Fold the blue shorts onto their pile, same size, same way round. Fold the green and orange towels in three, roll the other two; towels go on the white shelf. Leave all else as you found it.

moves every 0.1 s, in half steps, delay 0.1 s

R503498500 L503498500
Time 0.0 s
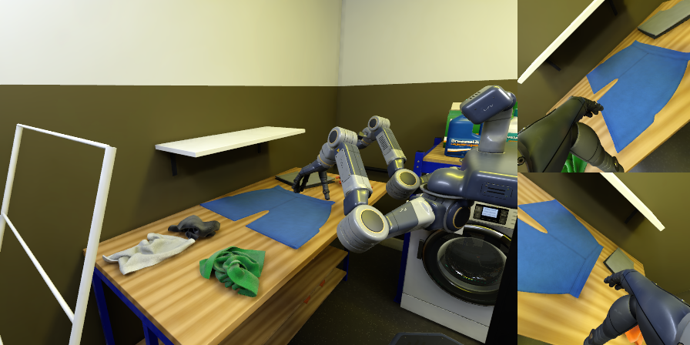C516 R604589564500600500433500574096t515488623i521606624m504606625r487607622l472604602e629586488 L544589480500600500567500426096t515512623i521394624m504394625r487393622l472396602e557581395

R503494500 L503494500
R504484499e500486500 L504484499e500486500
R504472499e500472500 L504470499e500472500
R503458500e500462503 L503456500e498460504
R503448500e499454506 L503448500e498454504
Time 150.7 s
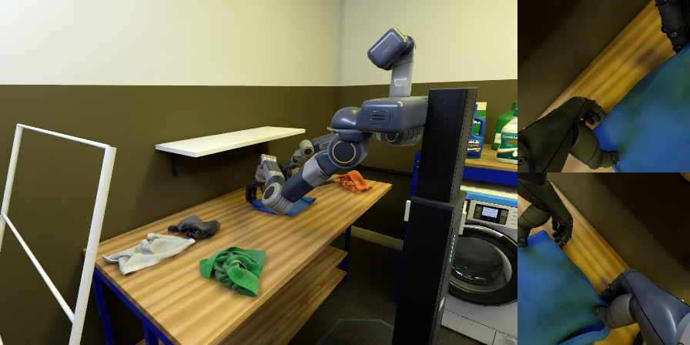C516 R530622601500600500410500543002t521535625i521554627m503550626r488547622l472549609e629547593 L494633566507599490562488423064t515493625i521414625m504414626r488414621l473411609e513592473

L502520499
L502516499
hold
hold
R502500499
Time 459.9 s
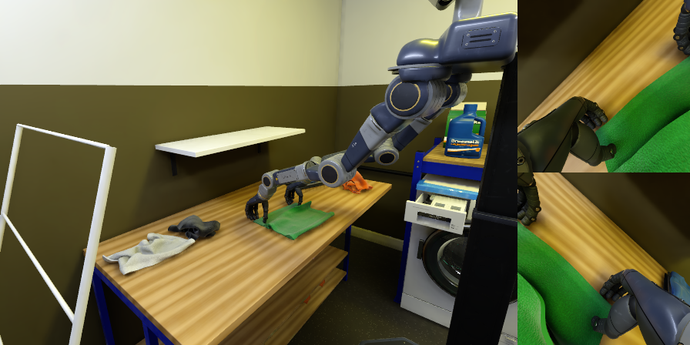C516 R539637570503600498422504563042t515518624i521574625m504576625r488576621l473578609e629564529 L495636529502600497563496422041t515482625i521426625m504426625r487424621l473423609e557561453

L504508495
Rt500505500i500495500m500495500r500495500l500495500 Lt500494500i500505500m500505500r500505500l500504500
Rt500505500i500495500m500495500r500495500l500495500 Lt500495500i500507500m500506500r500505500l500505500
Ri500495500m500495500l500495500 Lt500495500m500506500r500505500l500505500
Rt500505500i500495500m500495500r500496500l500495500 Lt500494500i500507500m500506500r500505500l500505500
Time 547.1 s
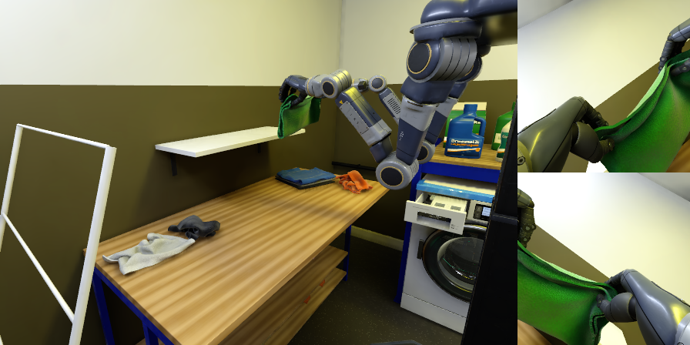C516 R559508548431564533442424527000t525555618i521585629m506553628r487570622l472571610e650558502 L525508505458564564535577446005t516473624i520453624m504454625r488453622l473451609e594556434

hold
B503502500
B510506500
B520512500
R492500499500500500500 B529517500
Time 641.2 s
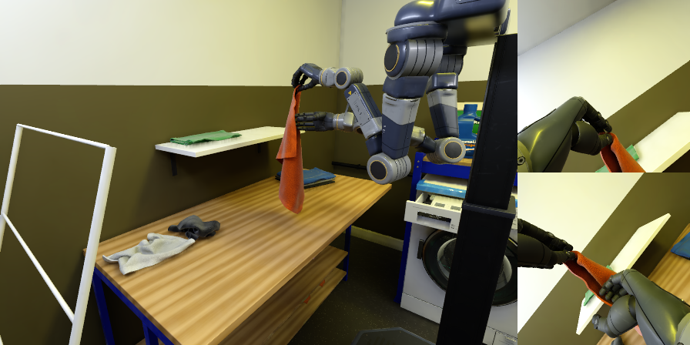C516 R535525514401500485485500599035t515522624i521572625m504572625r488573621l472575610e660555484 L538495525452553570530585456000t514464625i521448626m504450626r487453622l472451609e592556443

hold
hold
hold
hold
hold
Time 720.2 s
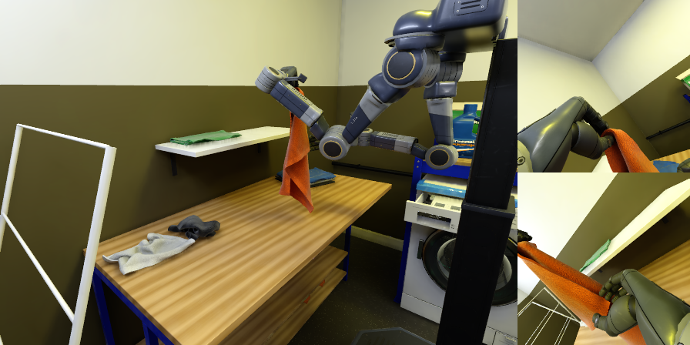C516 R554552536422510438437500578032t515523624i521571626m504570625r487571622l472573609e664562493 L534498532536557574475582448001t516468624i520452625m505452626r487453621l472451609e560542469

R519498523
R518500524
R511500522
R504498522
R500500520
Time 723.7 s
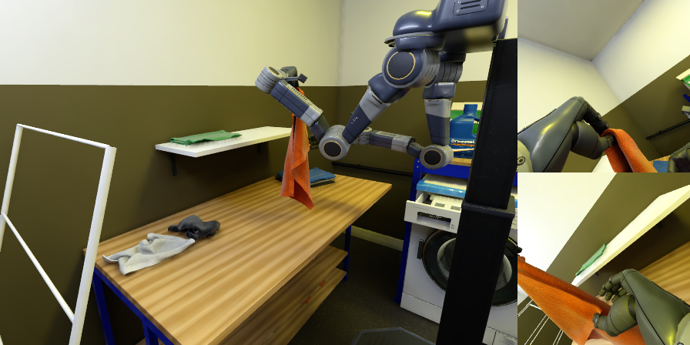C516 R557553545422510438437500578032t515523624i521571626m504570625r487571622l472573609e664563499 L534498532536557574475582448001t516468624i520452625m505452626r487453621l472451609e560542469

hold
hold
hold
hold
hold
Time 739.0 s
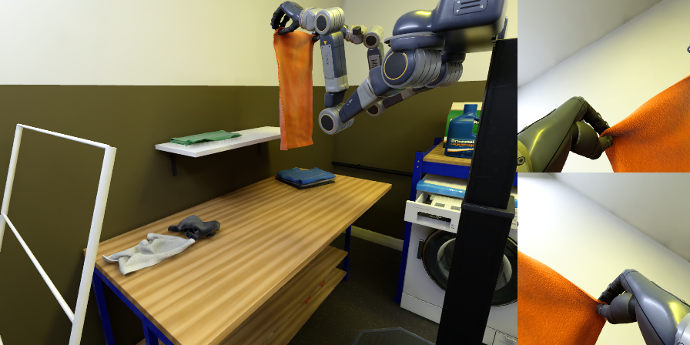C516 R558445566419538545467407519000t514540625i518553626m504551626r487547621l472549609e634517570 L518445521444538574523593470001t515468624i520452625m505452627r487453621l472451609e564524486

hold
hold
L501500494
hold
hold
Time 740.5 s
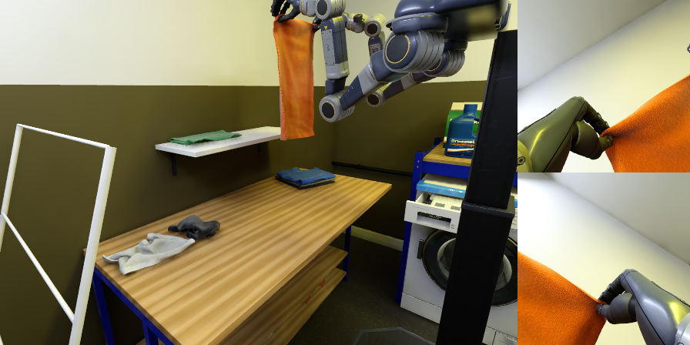C516 R558433566419538545467407519000t514540625i518553626m504551626r487547621l472549609e634504570 L518433520444538574523593470001t515468624i520452625m505452627r487453621l472451609e564512487

hold
hold
hold
hold
hold
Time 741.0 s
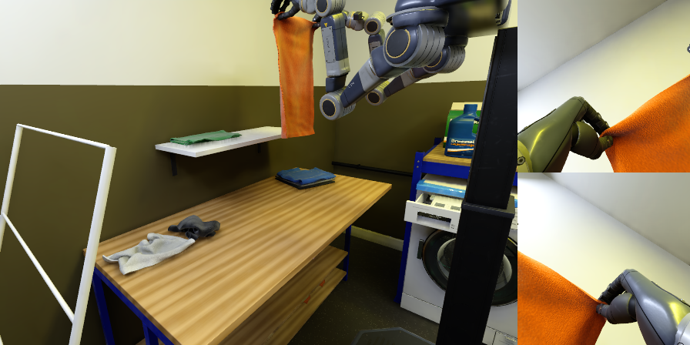C516 R558433566419538545467407519000t514540625i518553626m504551626r487547621l472549609e634504570 L518433521444538574523593470001t515468624i520452625m505452627r487453621l472451609e565512487

hold
B501499500
B506494500
B515486500
B525477500
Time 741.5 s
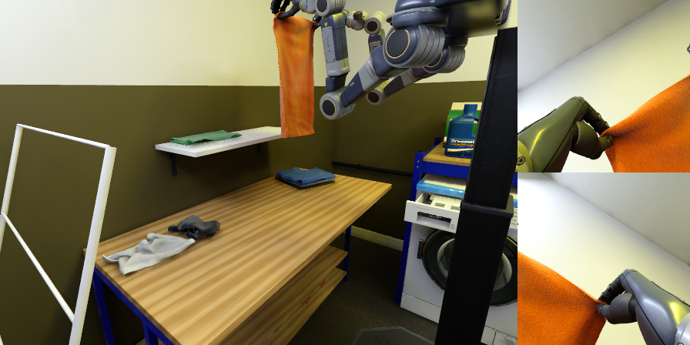C516 R558432568419537545467407518000t514540625i518553626m504551626r487547621l472549609e634504574 L518432522444537574523593471001t515468624i520452625m505452627r487453621l472451609e564512491

B533469499
B539462499
B542459499
B544457500
B544458500
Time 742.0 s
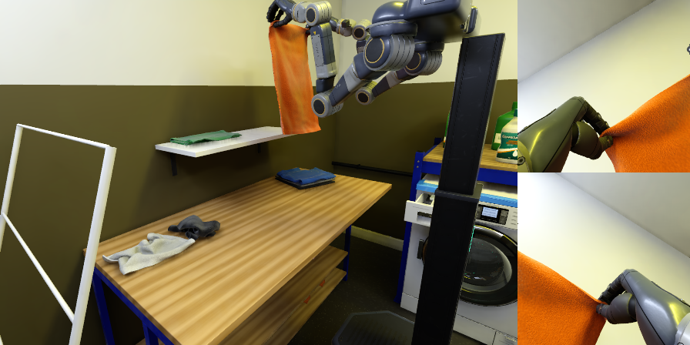C516 R555433601419538545467408519000t514540625i518553626m504551626r487547621l472549609e632504604 L515433556444538574523592469001t515468624i520452625m505452627r487453621l472451609e562512521

B542460500
B537464499
B531470499
B524478500
B515486500
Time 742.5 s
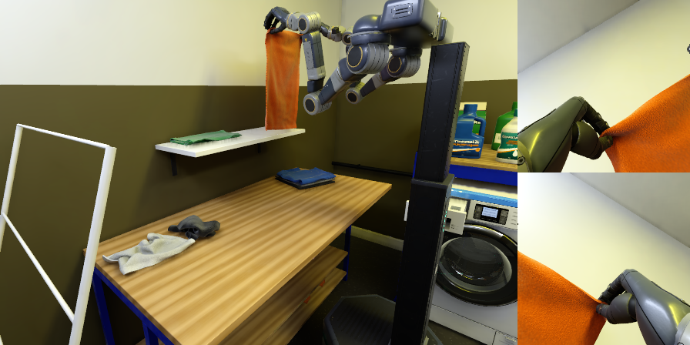C516 R553433628419538545467407519000t514540625i518553626m504551626r487547621l472549609e629504631 L513433583444538574523593470001t515468624i520452625m505452627r487453621l472451609e559512547

B506494500
hold
hold
hold
hold
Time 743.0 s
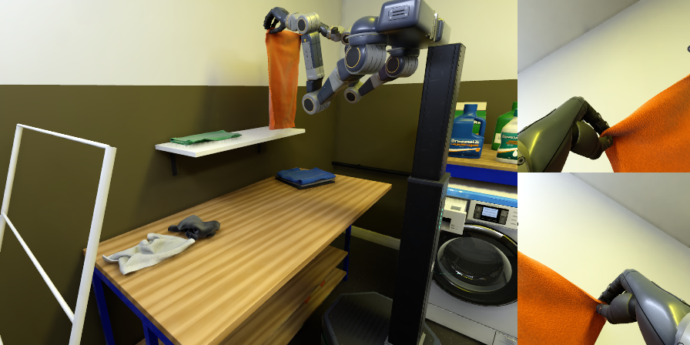C516 R553432626419537545467407518000t514540625i518553626m504551626r487547621l472549609e629504632 L513432581444537574523593470001t515468624i520452625m505452627r487453621l472451609e559512549

hold
hold
hold
hold
hold
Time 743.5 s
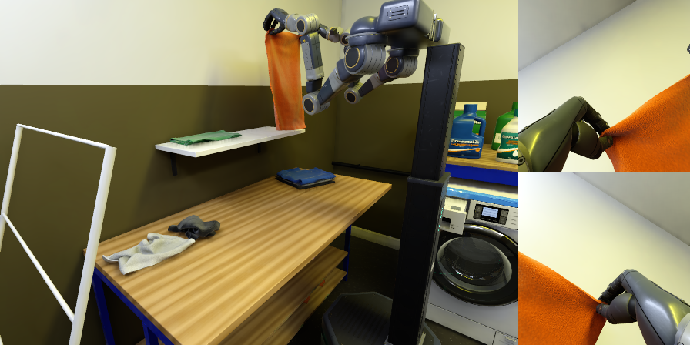C516 R553433629419538545467407519000t514540625i518553626m504551626r487547621l472549609e629504633 L513433584444538574523593470001t515468624i520452625m505452627r487453621l472451609e559512550

R501498492 L501498492
hold
hold
hold
hold
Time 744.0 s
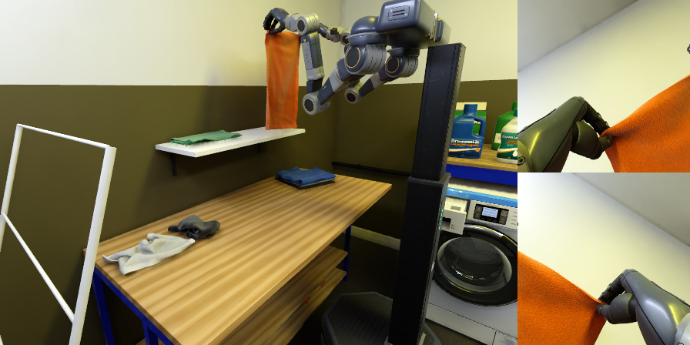C516 R553433629419538545467407519000t514540625i518553626m504551626r487547621l472549609e629504632 L513433584444538574523593470001t515468624i520452625m505452627r487453621l472451609e559512549

hold
hold
hold
hold
hold
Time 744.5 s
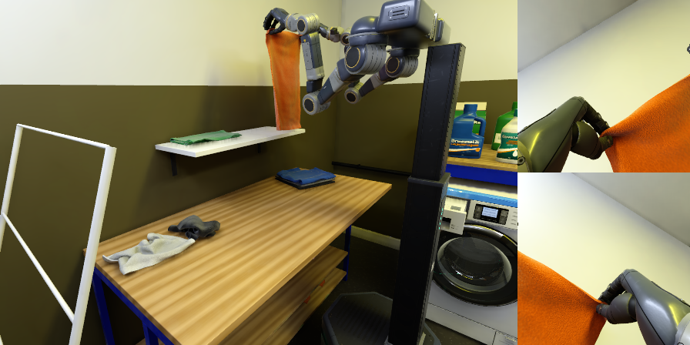C516 R553433629419538545467407519000t514540625i518553626m504551626r487547621l472549609e629504633 L513433583444538574523593470001t515468624i520452625m505452627r487453621l472451609e559512549

R502498499
hold
hold
hold
hold
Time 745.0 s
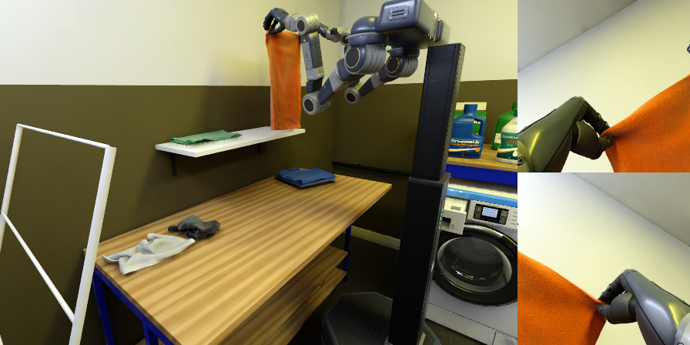C516 R553433629419538545467407519000t514540625i518553626m504551626r487547621l472549609e629504633 L513433584444538574523593470001t515468624i520452625m505452627r487453621l472451609e559512549

hold
hold
hold
hold
hold
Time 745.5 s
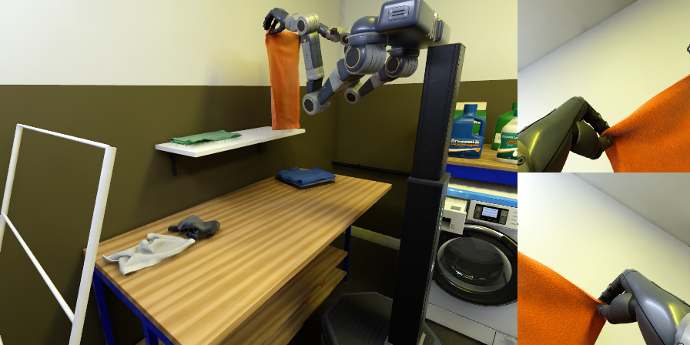C516 R553433629419538545467407519000t514540625i518553626m504551626r487547621l472549609e629504633 L513433584444538574523593470001t515468624i520452625m505452627r487453621l472451609e559512549

hold
hold
hold
hold
hold
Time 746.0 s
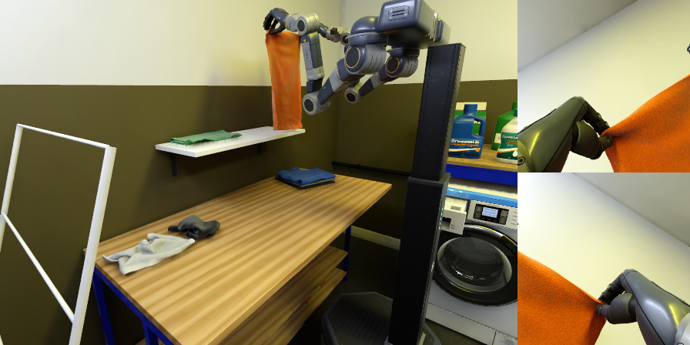C516 R553433629419538545467407519000t514540625i518553626m504551626r487547621l472549609e629504633 L513433584444538574523593470001t515468624i520452625m505452627r487453621l472451609e559512549

hold
hold
hold
hold
hold
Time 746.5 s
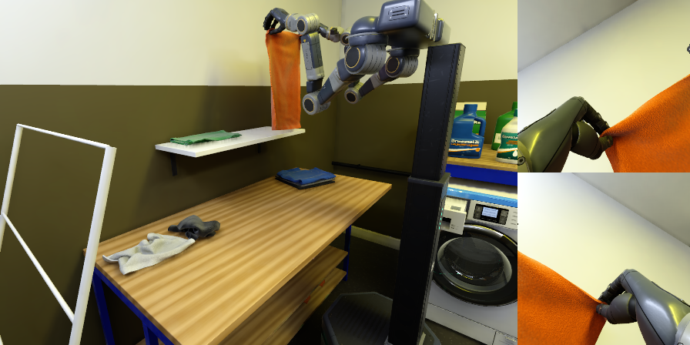C516 R553433629419538545467407519000t514540625i518553626m504551626r487547621l472549609e629504633 L513433584444538574523593470001t515468624i520452625m505452627r487453621l472451609e559512549

hold
hold
hold
hold
hold
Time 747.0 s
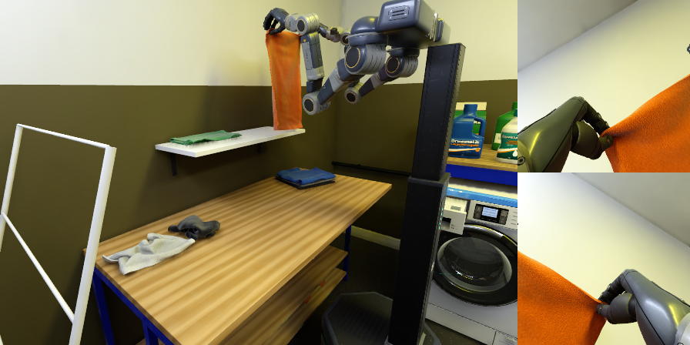C516 R553433629419538545467407519000t514540625i518553626m504551626r487547621l472549609e629504633 L513433584444538574523593470001t515468624i520452625m505452627r487453621l472451609e559512549

hold
hold
hold
hold
hold
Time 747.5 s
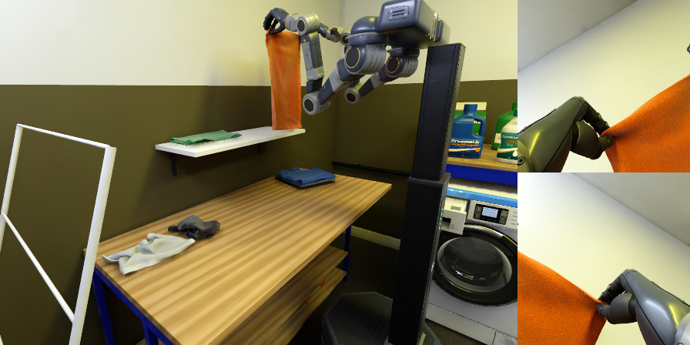C516 R553433629419538545467407519000t514540625i518553626m504551626r487547621l472549609e629504633 L513433584444538574523593470001t515468624i520452625m505452627r487453621l472451609e559512549

hold
hold
hold
hold
hold
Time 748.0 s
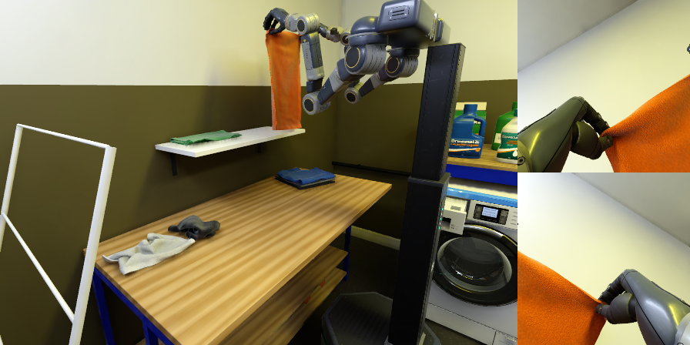C516 R553433629419538545467407519000t514540625i518553626m504551626r487547621l472549609e629504633 L513433584444538574523593470001t515468624i520452625m505452627r487453621l472451609e559512549

hold
hold
hold
hold
hold
hold
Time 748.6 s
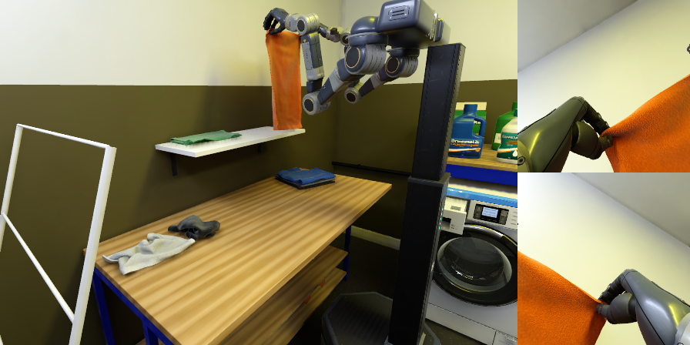C516 R553433629419538545467407519000t514540625i518553626m504551626r487547621l472549609e629504633 L513433584444538574523593470001t515468624i520452625m505452627r487453621l472451609e559512549

hold
hold
hold
hold
hold
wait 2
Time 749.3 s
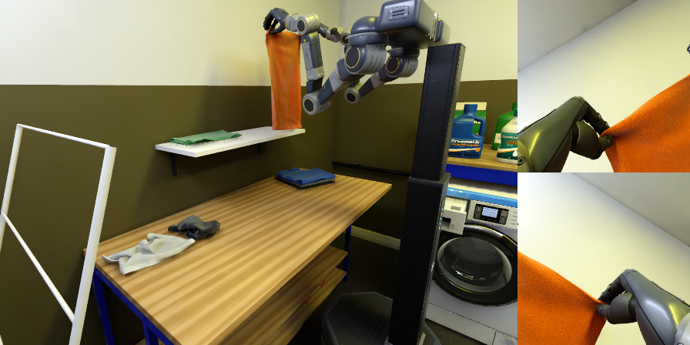C516 R553433629419538545467407519000t514540625i518553626m504551626r487547621l472549609e629504633 L513433584444538574523593470001t515468624i520452625m505452627r487453621l472451609e559512549

R496498501 L496500501
R488498507 L488500507500498500500
R481498514499500498500 L480500513499498498500
R474498519 L474500519499498498500
R471498521499502498500 L471500521499498498500
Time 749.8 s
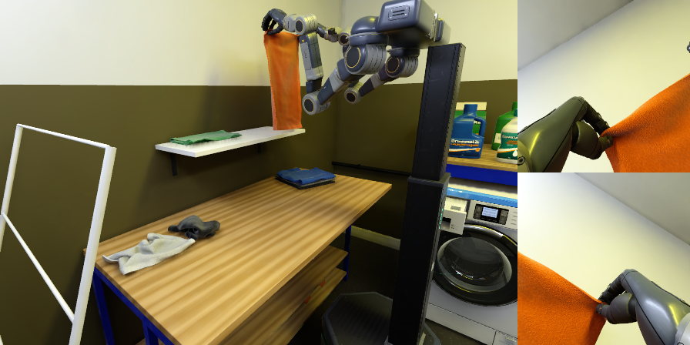C516 R549433632420539545466408519000t514540625i518553626m504551626r487547621l472549609e628504632 L510433586444539573524592470001t515468624i520452625m505452627r487453621l472451609e559512549

R469498523 L468500521499496498500
R468496521500502497500 L468500521
R469498523 L471500521499498498500
R469498523 L471500521499496498500
R471498524499502498500 L469500523
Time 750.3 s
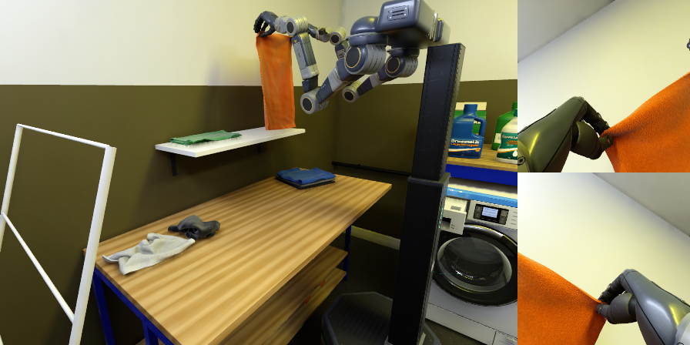C516 R540433639421541546465409520000t514540625i518553626m504551626r487547621l472549609e625502632 L501434594443541571526591469001t515468624i520452625m505452627r487453621l472451609e557510549

R471496524e491484502 L469502523499498498500
R469496523 L469502523499496498500
R471498524499500498500 L469500523
R471498524 L469500523497498500500t504470488
R469496523499502498500 L469500523497496500500
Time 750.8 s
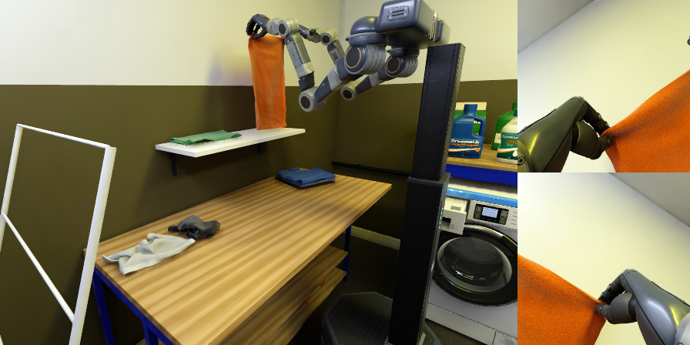C516 R531432647422543546463410522000t514540625i518553626m504551626r487547621l472549609e623499632 L492435601441543569528590468001t515468624i520452625m505452627r487453621l472451609e554508550

R469498523 L469500523499496498500
R472498523500502497500 L469500523
R472498523500500497500 L469500523499500498500e494482505
R471498524498500497500 L471500524498500497500
R471500524498500497500 L472500523498500497500
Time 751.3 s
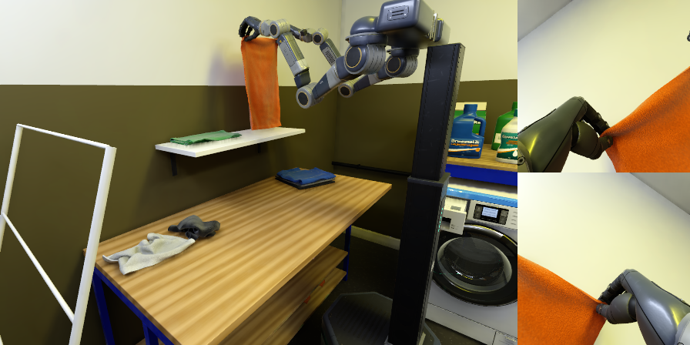C516 R522433654424545546461411523000t514540625i518553626m504551626r487547621l472549609e619494631 L482435609441545567530589466001t515468624i520452625m505452627r487453621l472451609e552503551

R471500524498500497500 L469500523496500498500
R471500524498500497500 L469500523496500498500
R471498524e490476500 L469500523
R471500524498500497500 L471500524499500498500
R471500524498500497500 L471500524498500497500
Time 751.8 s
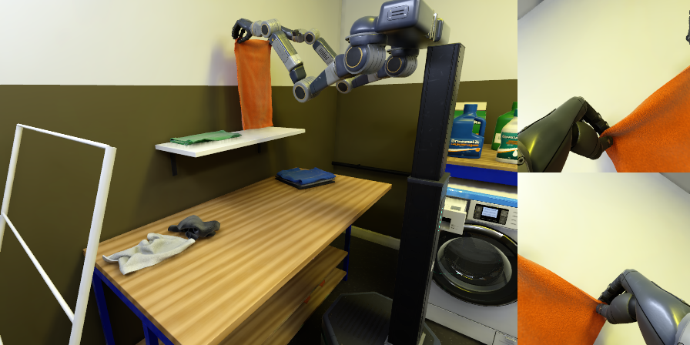C516 R513433662425549545458413525000t514540625i518553626m504551626r487547621l472549609e616488631 L473436616442549565532587464001t515468624i520452625m505452627r487453621l472451609e548497551

R472500523499500498500 L472498523498500497500
R474502522499500496500 L474500522498500497500
R475500521 L474500519
R482498516499500498500 L481498514499500498500
R488498511 L487498510
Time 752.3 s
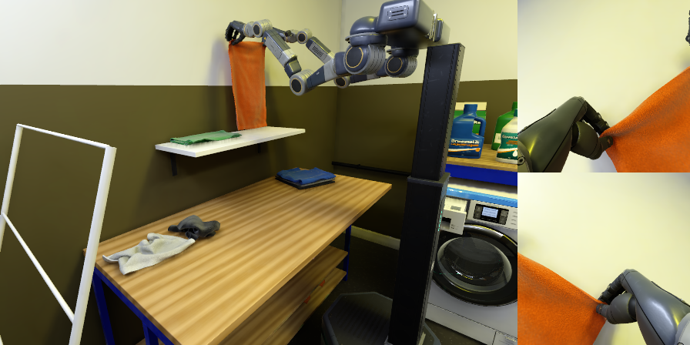C516 R505434669427552544455415527000t514540625i518553626m504551626r487547621l472549609e612482629 L465436624443552564535585461001t515468624i520452625m505452627r487453621l472451609e545490551

hold
hold
R505498496 L505498496
hold
hold
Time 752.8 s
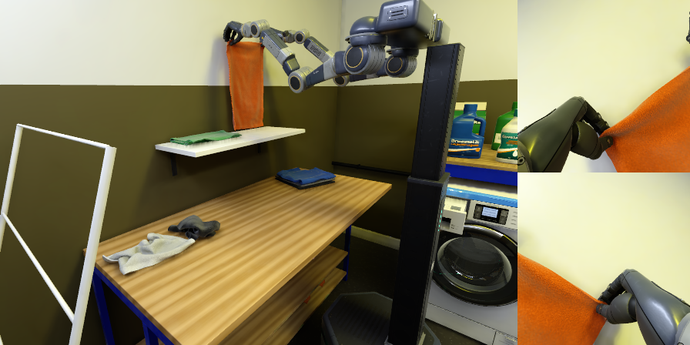C516 R504434670427552544455415527000t514540625i518553626m504551626r487547621l472549609e611481629 L464436625444552564535585461001t515468624i520452625m505452627r487453621l472451609e544489551

hold
R507502492 L506504491
R512508486499500498500 L512508486497500500500
R520512480 L520512480
R526516478499500498500 L525514477499500498500
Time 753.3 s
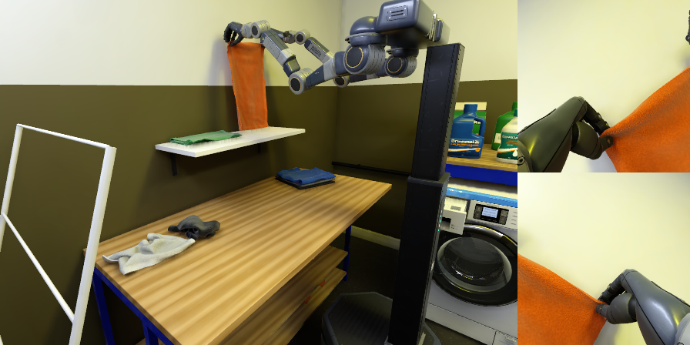C516 R505435669427553544454415527000t514540625i518553626m504551626r487547621l472549609e613484629 L466438623444553563535585460001t515468624i520452625m505452627r487453621l472451609e546492550

R528520477499500498500 L528518477499500498500
R528522477500500497500 L527522475499500498500
R528524477500500497500 L527526475
R527526475499500498500e519526506 L527526475499500498500
R525528477498500497500 L525528477498500497500
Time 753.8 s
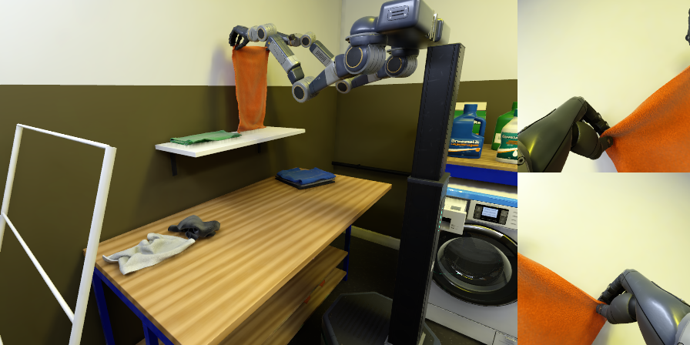C516 R512442663428554543453416528000t514540625i518553626m504551626r487547621l472549609e618493631 L473444617444554563536584460001t515468624i520452625m505452627r487453621l472451609e550502550

R525528477 L525528477
R525528477 L525528477497500500500
R525526477499500498500 L525528477497500500500
R526526478498500497500 L525526477499500498500e519526496
R525528477 L522528476498500497500
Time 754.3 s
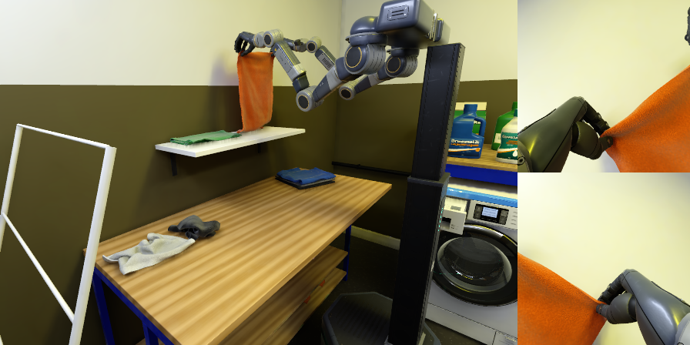C516 R519450657429556543452417529000t514540625i518553626m504551626r487547621l472549609e622501631 L479452612445556562538583458001t515468624i520452625m505452627r487453621l472451609e554511548

R523530478500500497500 L522528476
R525528479499500496500 L523528478
R525528479 L523528478499500498500
R523530478499500498500 L523530478498500497500
R523530478499500498500 L523530478
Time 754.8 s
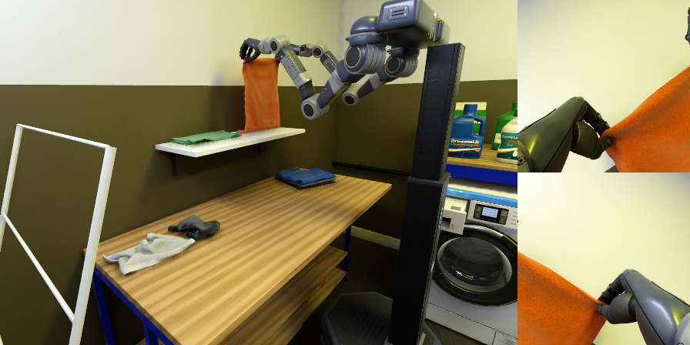C516 R525459652431558542450419530000t514540625i518553626m504551626r487547621l472549609e627510629 L486461606446558561539581457001t515468624i520452625m505452627r487453621l472451609e559519544

R523528478498500497500 L523528478497500500500
R523530481 L522530479496500498500
R522530479499500498500 L522530479
R520528480 L519530479499500498500
R520526483500500497500e516518495 L519526481499500498500
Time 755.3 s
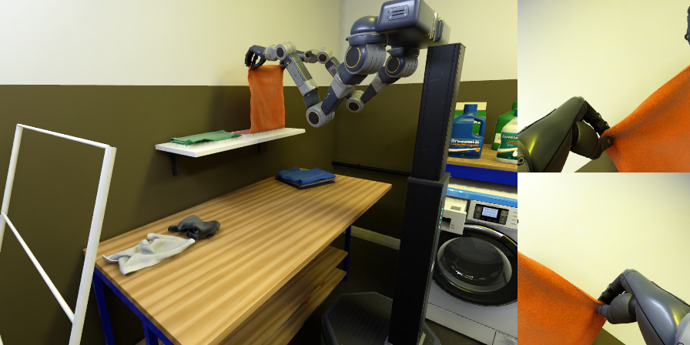C516 R531467646431560541449420531000t514540625i518553626m504551626r487547621l472549609e631518625 L492470601447560559540580455001t515468624i520452625m505452627r487453621l472451609e564527539

R515522486e516512498 L515520484
R512514489499500498500 L512514489
R507508492 L505508494
hold
R502498499
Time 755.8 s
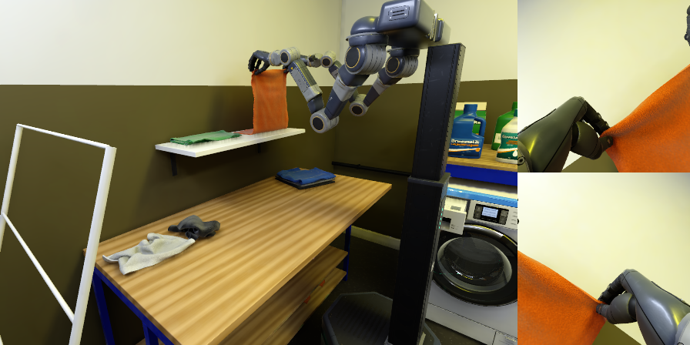C516 R534472644432561541448421532000t514540625i518553626m504551626r487547621l472549609e634520625 L494474599447561559541579455001t515468624i520452625m505452627r487453621l472451609e566530537

hold
L502498496
hold
hold
hold
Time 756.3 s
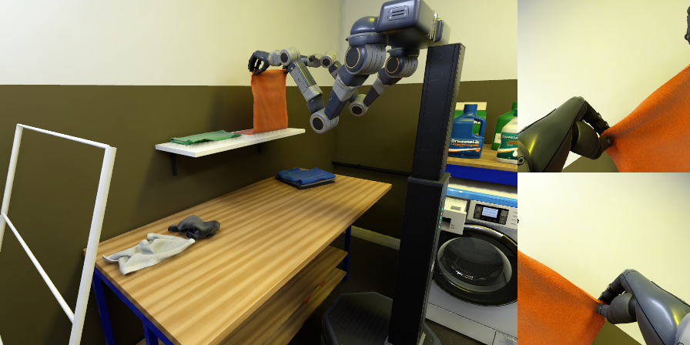C516 R534472644432561541448421532000t514540625i518553626m504551626r487547621l472549609e634520625 L494474599447561559541579455001t515468624i520452625m505452627r487453621l472451609e566530537

hold
hold
hold
hold
hold
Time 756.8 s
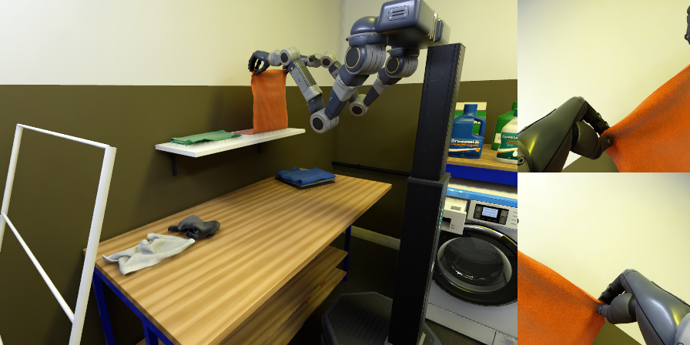C516 R534472644432561541448421531000t514540625i518553626m504551626r487547621l472549609e634520625 L494474599447561559541579455001t515468624i520452625m505452627r487453621l472451609e566530537

hold
hold
hold
hold
hold
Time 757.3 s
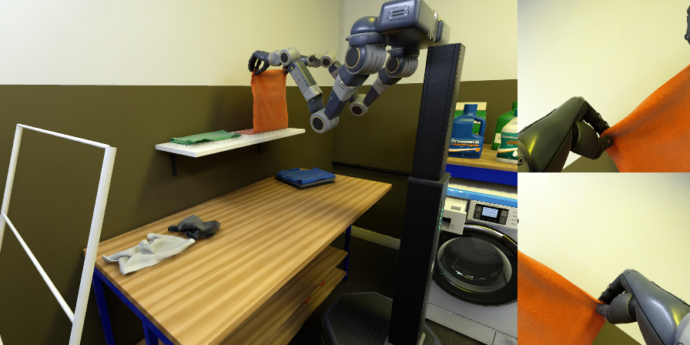C516 R534472644432561541448421531000t514540625i518553626m504551626r487547621l472549609e634520625 L494474599447561559541579455001t515468624i520452625m505452627r487453621l472451609e566530537

R498502501 L497504500499502498500
R494508505499500498500 L492508503
R487516510498500497500 L486514508499500498500
R484520512499498496500 L482520513496502498500
R481522514499498496500 L481522514496502498500
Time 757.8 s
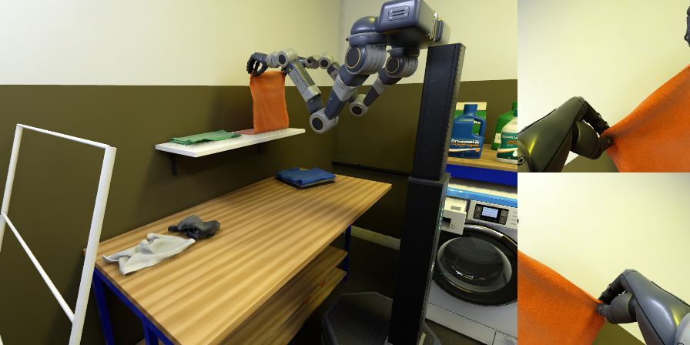C516 R531475646433563540446422532000t514540625i518553626m504551626r487547621l472549609e633520624 L491478601449563559541578453001t515468624i520452625m505452627r487453621l472451609e565530537

R480522517498500497500 L481522514498502497500
R482522516498500497500 L481524514498502497500
R481524514498498497500 L481524514498502497500
R481524514498498497500 L481524514496502498500
R482524516 L481524514496502498500
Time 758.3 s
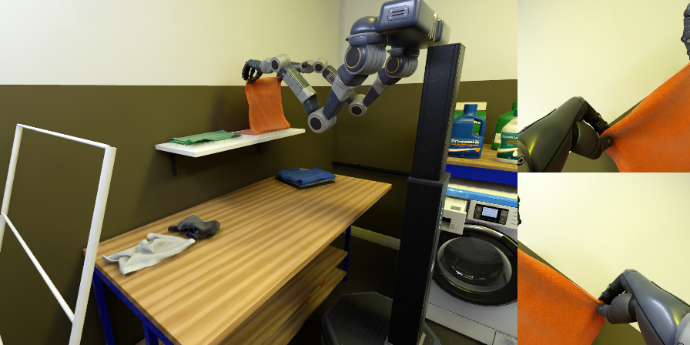C516 R525482652435566538443425533000t514540625i518553626m504551626r487547621l472549609e632520624 L486485606452566557543575449001t515468624i520452625m505452627r487453621l472451609e563530536

R482524516499500498500 L481524514
R482526516499500496500 L481524514499500498500
R481526514 L481526514499500498500
R481524514499500498500 L481524514499500498500
R484524515 L482526513
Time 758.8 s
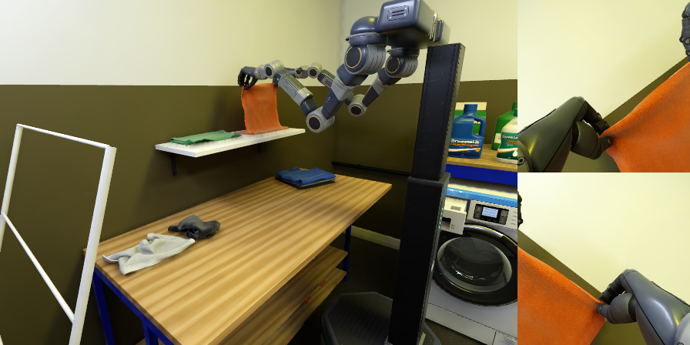C516 R519490657437568537441427534000t514540625i518553626m504551626r487547621l472549609e631521623 L480492611453568556544573448001t515468624i520452625m505452627r487453621l472451609e561529536

R484524515499500498500 L482524513499500498500
R482526516 L481526514
R482524516499500498500 L481524514499500498500
R482524516 L481526514497500500500
R481526514500500497500 L482526513497500500500e496490508
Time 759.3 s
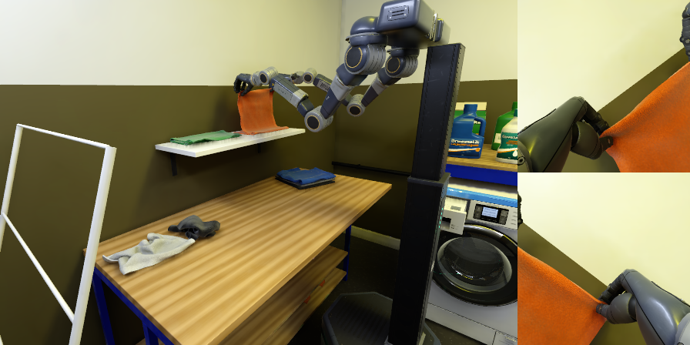C516 R514497662438570536440428535000t514540625i518553626m504551626r487547621l472549609e629520623 L474500616454570555545572446002t515468624i520452625m505452627r487453621l472451609e559528536

R484526515 L482526513499500498500
R484524515499500498500 L484524515499500498500
R485524514e489488506 L482524513
R487520512499500498500 L486522511499500498500
R490516510 L488518507
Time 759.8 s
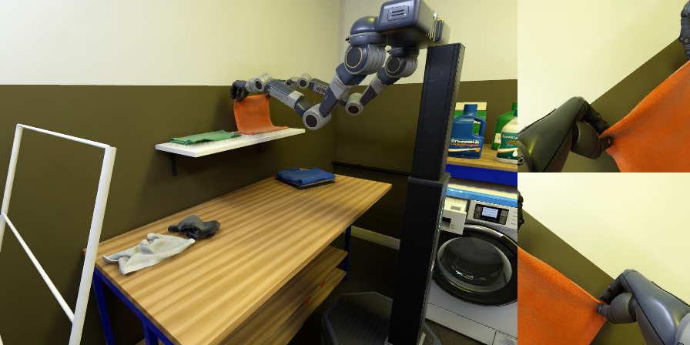C516 R509505666439571535438430535000t514541625i518553626m504551626r487547621l472549609e627518623 L469507621455571554546570445002t515468624i520452625m505452627r487453621l472451609e558527537

R492512503 L491510504
R498506501 L497504500
hold
hold
hold
